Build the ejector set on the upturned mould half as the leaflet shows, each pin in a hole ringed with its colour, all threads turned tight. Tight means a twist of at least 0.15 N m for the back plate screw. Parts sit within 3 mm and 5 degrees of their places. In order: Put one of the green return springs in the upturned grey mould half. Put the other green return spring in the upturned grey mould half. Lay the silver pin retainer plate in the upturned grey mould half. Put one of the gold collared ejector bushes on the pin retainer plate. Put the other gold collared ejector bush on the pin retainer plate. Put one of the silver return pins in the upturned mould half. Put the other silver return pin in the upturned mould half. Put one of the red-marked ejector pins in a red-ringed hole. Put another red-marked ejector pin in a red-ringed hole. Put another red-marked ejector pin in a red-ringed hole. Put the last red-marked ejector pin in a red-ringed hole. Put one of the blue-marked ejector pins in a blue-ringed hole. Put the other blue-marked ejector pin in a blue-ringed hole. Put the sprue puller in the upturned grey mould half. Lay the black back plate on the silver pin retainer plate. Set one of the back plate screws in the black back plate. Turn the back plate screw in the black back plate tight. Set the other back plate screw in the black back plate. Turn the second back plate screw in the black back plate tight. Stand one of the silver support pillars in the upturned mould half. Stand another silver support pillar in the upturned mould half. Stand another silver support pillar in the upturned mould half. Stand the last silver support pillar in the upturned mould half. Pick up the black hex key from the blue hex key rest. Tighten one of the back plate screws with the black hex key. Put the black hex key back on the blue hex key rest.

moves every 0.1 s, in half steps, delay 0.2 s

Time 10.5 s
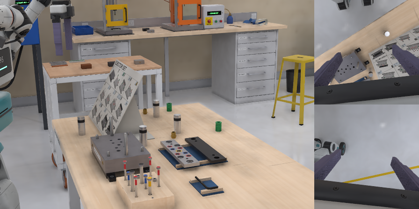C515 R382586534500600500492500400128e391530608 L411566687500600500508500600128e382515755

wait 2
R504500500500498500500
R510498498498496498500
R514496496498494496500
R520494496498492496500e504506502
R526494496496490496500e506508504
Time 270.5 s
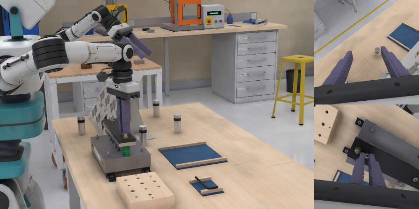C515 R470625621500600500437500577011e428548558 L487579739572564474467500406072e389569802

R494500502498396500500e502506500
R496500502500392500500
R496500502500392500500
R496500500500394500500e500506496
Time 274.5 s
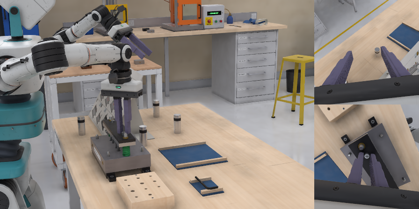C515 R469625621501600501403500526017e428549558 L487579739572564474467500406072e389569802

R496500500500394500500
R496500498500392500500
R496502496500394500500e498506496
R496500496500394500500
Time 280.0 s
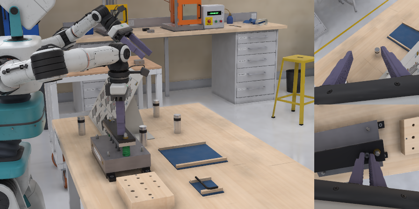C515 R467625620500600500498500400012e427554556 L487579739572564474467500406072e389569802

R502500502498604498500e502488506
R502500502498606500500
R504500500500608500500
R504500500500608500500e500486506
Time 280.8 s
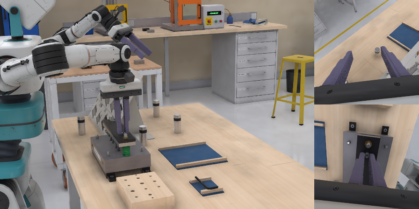C515 R468625621501600500400501491012e428550558 L487579739572564474467500406072e389569802

R502500494498606502500
R502500494498600502510
R500500496498562500505
R500500498500522500500
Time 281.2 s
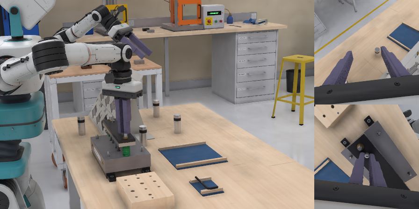C515 R469625621500600500425500566011e428548559 L487579739572564474467500406072e389569802

hold
R504500494498492498500
R500500500498452500500
R498500502500412500500e502504500
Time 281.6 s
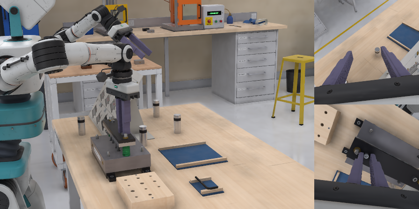C515 R469625620499600500439500579017e428548558 L487579739572564474467500406072e389569802

R500500502500396498500
R496500502500392500500
R494500502500392500500e500508496
R496500500500394500500
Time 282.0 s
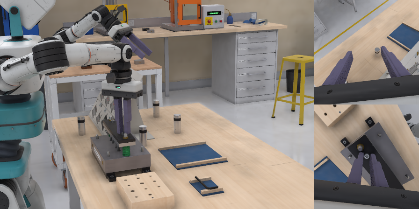C515 R469625621500600499406501535017e428549558 L487579738572564474467500406072e389569802

R496500498500394500500
R496502498500394500500e496508494
R496500498500394500500
R496498496500394500500
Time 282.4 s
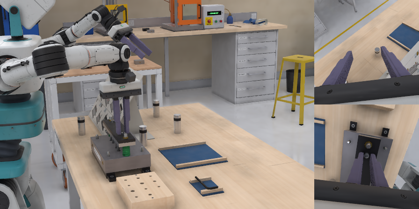C515 R468625621501600500410500455017e428552557 L487579739572564474467500406072e389568802

R498500496500394500500e498506496
R500502496500400500483
R500500496500438500500
R500500498498480500500
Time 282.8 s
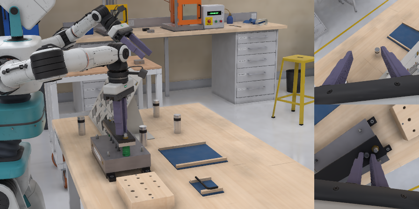C515 R467625620501600501471501404017e427554556 L487579738572564474467500406072e389569802

hold
R500500500500500500500
hold
R500500500500508500500
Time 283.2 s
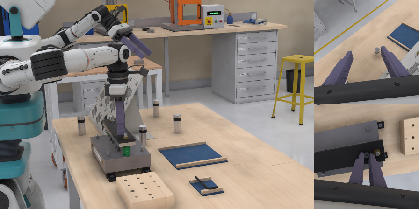C515 R467625620501600500498500400012e427554555 L487579739572564474467500406072e389568802

R502500502500546500500
R502500502500586500500e502490506
R502500502500604500500
R504500502500606500500
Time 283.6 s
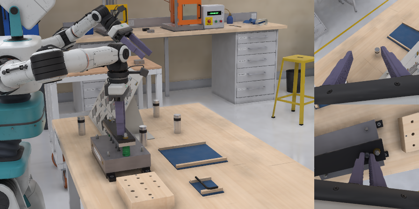C515 R467625620501600500483500401012e427554556 L487579739572564474467500406072e389568802

R504500502500606500500e502488506
R504500500500606500500
R504498498500608500500
R504498498498608500500e500488504
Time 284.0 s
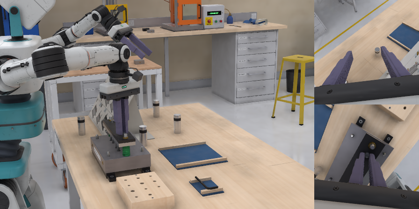C515 R468625621501600500418501443012e428552557 L487579739572564474467500406072e389569802

R504498496498606500500
R504498496498606500500
R502498494500608500500e498488504
R502498496500600500510
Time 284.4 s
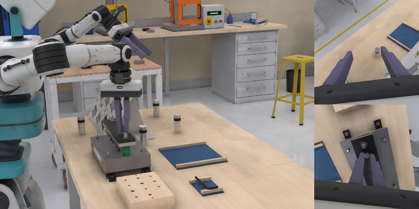C515 R469625621500600500405500532012e428550558 L487579739572564474467500406072e389569802

R502498496500560500506
R500498498500520500500
hold
hold
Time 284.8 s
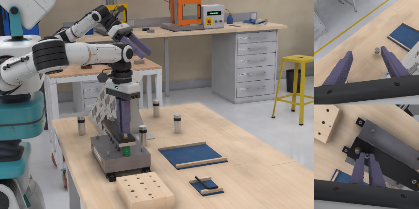C515 R469625620500600500437500578011e428549558 L487579739572564474467500406072e389569802

hold
R500500498498492500500
R500500500498454500500
R498500500500412500500e500502500
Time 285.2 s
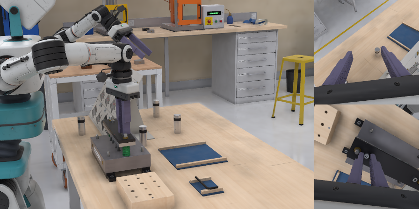C515 R469625620500600500439500579016e428549558 L487579739572564474467500406072e389569802

R498500502500394500500
R496500502500392500500
R494500502500394500500
R494502500500394500500e498506496
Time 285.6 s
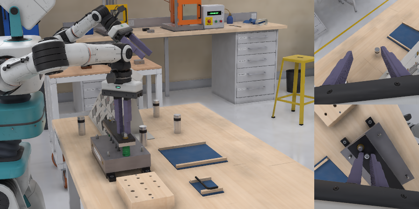C515 R469625621500600499406500535017e428549558 L487579738572564474467500406072e389569802

R496502498500394500500
R496500498500394500500
R496500496500394500500e498508494
R496500496500394500500
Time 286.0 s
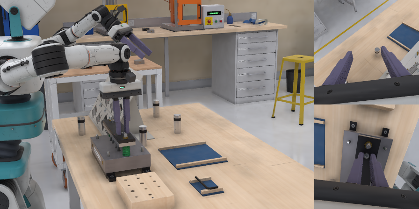C515 R468625621501600500415500447017e428552557 L487579739572564474467500406072e389569802

R498500498500392500500
R500500496500400500483e498504498
R500500496500440500500
R500500498500480500500
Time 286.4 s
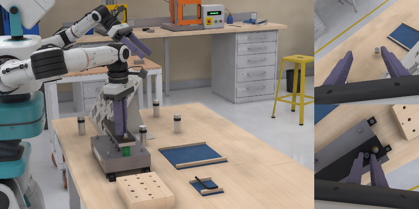C515 R467625620501600500472501404017e427554556 L487579738572564474467500406072e389568802

R500500500
hold
hold
R500500500498508500500
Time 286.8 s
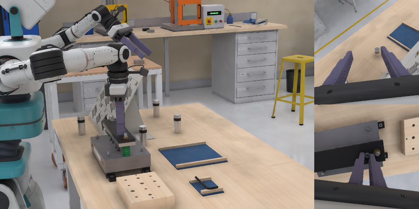C515 R467625620500600501499501400012e427554555 L487579739572564474467500406072e389569802

R502500502498546500500
R502500502500586500500
R504500504500602500500
R504500502500606500500e502488506
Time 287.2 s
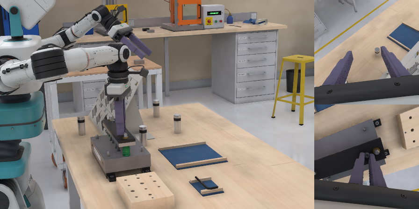C515 R467625620500600500474500403012e427554556 L487579739572564474467500406072e389569802

R504500502500608498500
R504500500500608498500
R504500498500606500500e500488506
R504500498500606500500
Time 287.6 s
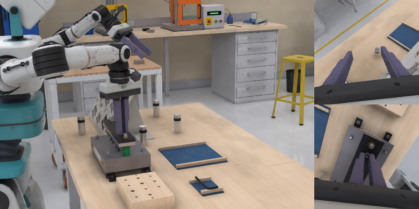C515 R468625621501600500412500452012e428552557 L487579739572564474467500406072e389568802

R504498496498608500500
R504498496500608500500
R502498496500606500500e498488504
R502498496500598500500
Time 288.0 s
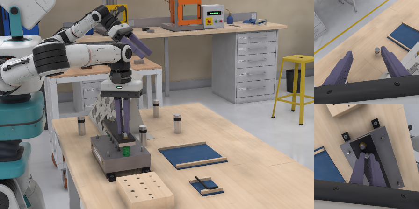C515 R469625621500600500409500542011e428550558 L487579739572564474467500406072e389569802

R502498496498562500500
R500498498
hold
hold
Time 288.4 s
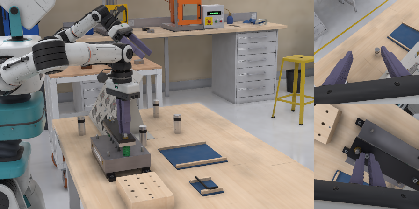C515 R469625620500600500438500579011e428548559 L487579739572564474467500406072e389569802

R500498498500500498510
R500498500502492498506
R498498500502454500500
R496498502500414500500e500500500
R496500502500396500500
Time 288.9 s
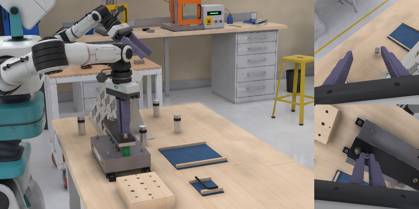C515 R469625620501600500437500577011e428549558 L487579739572564474467500406072e389569802

R494500504500394500500
R494502502500394500500
R496500500500392500500e500508496
R496500498500394500500
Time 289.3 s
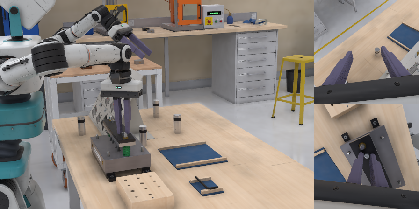C515 R468625621500600501401500516017e428550557 L487579739572564474467500406072e389569802

R496500498500394500500
R496500496500394500500e498506496
R496500496500394500500
R496500496500392500500
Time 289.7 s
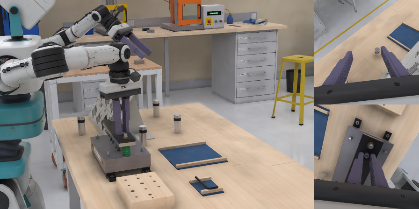C515 R468625621500600501421500438017e428553556 L487579739572564474467500406072e389568802

R498502496500400500483e500508498
R500500498500440500500
R500498500500480500500
hold
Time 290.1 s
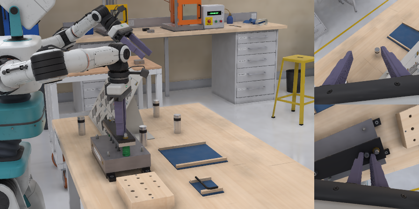C515 R467625620499600501490501401017e427554556 L487579739572564474467500406072e389569802

R500500500500508500500
R500500502500546500500
R502500504500586500500e500490504
R502500504500604500500
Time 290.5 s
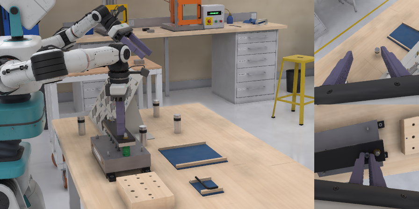C515 R467625620499600501496501400012e427555556 L487579739572564474467500406072e389569802

R504500502500606500500
R504500502500606500500e502490506
R504500500500606500500
R504498500500606500500
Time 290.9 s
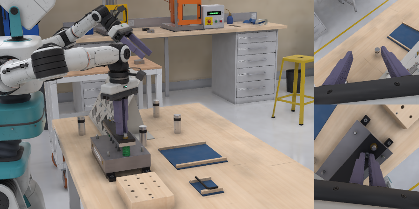C515 R467625621500600501424501435011e428552557 L487579739572564474467500406072e389569802

R504498498498608500500e500488504
R504498496498608500500
R504498496500606500500
R504498494500606500500e498486504
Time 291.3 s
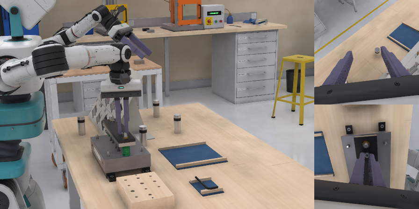C515 R468625621500600501400500502011e428551557 L487579739572564474467500406072e389569802

R502498494498600500510
R500498494498562500506
hold
hold
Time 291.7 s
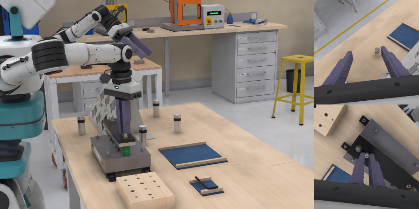C515 R470625621501600500435500576011e427548558 L487579739572564474467500406072e389568802

hold
R500498494498500500500
R500498496498492500500
R500498496498454500500
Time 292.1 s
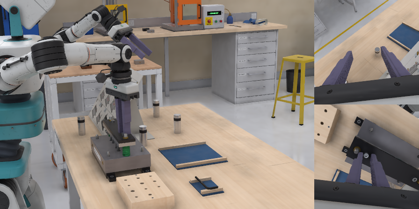C515 R469625621501600501438500579020e427549558 L487579739572564474467500406072e389568802

R498498500498414500500
R498500502500396500500e502504502
R496502502500392500500
R494500502500392500500
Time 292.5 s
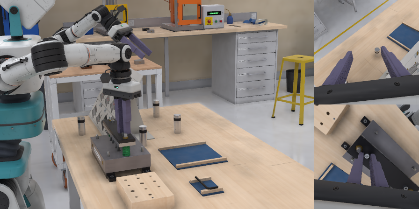C515 R469625620501600500416501554017e428550558 L487579738572564474467500406072e389568802

R494500500500394500500
R496500498500394500500e500506498
R496500498500394500500
R496500498500392500500
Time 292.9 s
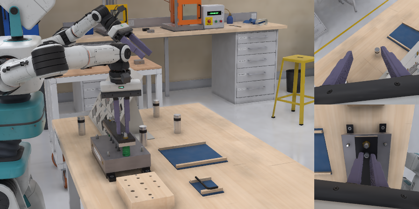C515 R468625621500600501403501475017e428552557 L487579739572564474467500406072e389569802

R496500496500392500500e498506496
R496500496500394500500
R498500496500402500483
R500500496498440500500
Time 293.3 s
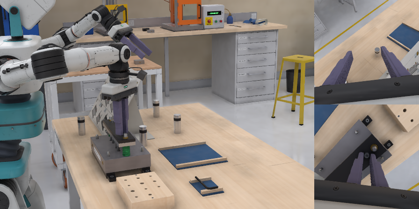C515 R467625620500600501453501412017e427553556 L487579738572564474467500406072e389569802

R500500498500480500500
R500500500500496500500
hold
hold
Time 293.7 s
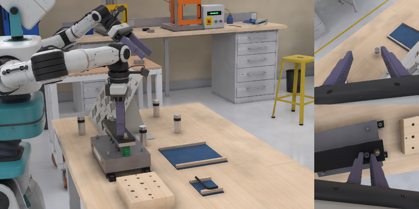C515 R467625619499600500498500400017e427555555 L487579739572564474467500406072e389569802

R500500500500508500500
R502500502500546500500e500492502
R502500504500586500500
R502500504500604500500
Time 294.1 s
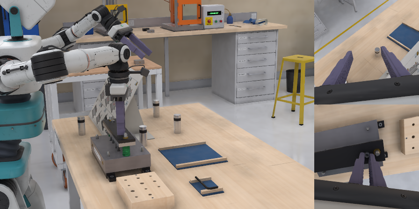C515 R467625620499600500492500400012e427554556 L487579739572564474467500406072e389568802

R504500502500606500500e498486504
R504500502500606500500
R504500500498608500500
R506500498498608500500
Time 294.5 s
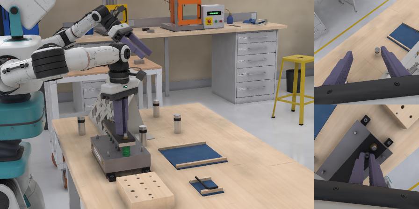C515 R467625621500600501424500435012e428552557 L487579739572564474467500406072e389569802

R504500498500606500500e498490502
R504500496500606500500
R504500496498606500500
R502500494498608500500e500488506
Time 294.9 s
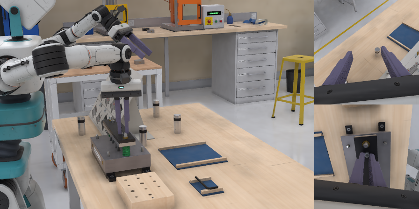C515 R468625621500600501400500502012e428551557 L487579739572564474467500406072e389569802

R502500494498600500510
R500500494498560500505
R500500498500520500500
hold
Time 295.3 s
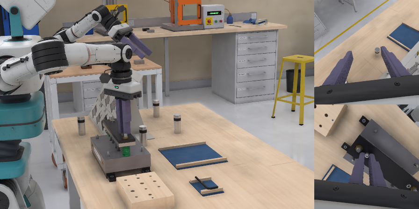C515 R470625621501600500431500573012e428549558 L487579739572564474467500406072e389569802

R502500494498492500500
R500500498498454500500
R498500500500414500500e500504498
R496500502500396500500
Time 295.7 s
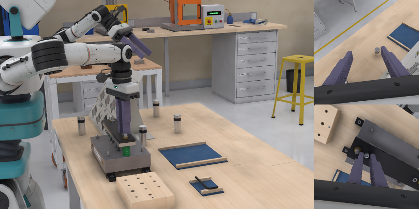C515 R469625621500600501437500577016e428549558 L487579738572564474467500406072e389569802

R494500502500392500500
R494500502500392500500
R496500500500394500500e498506496
R496500498500394500500
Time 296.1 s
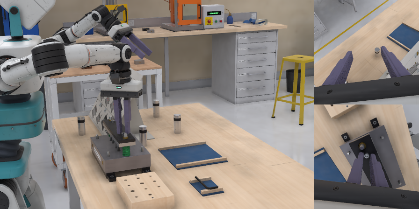C515 R468625621500600500401500515017e428551557 L487579738572564474467500406072e389568802

R496500498500392500500
R496500496500394500500e498506496
R496500496500394500500
R496500496500392500500
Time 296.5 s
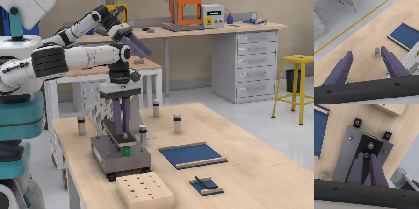C515 R468625621500600501422500438017e428553557 L487579739572564474467500406072e389569802

R498500496500400500483e500504498
R500500498500440500500
R500500500500480500500
hold
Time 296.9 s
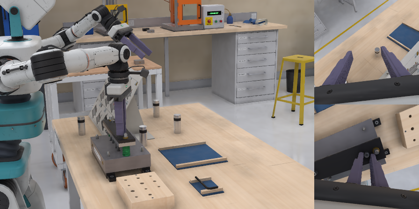C515 R467625620500600501490501401017e427554556 L487579738572564474467500406072e389569802

hold
hold
hold
hold
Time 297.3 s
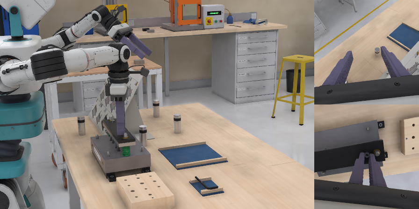C515 R467625620499600501499501400012e427554556 L487579739572564474467500406072e389568802

R502500502500546498500
R502500504498592498500
R504500504498606498500e502488506
R504500502500606500500
R504500500500606500500
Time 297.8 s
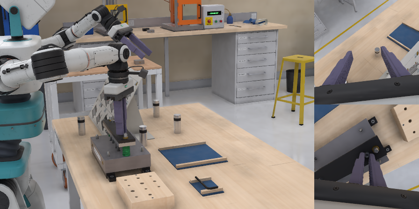C515 R467625620500600500455500410012e428554556 L487579739572564474467500406072e389568802

R504500500500606500500e500488504
R504500498500606500500
R504500498500608500500
R504500496498608500500e500488504
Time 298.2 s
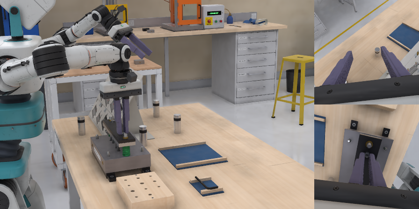C515 R468625621500600500402500481012e428551558 L487579739572564474467500406072e389569802

R504500494498606500500
R502500494498606500500
R502500494498600500500
R500500494498562500500e498490502
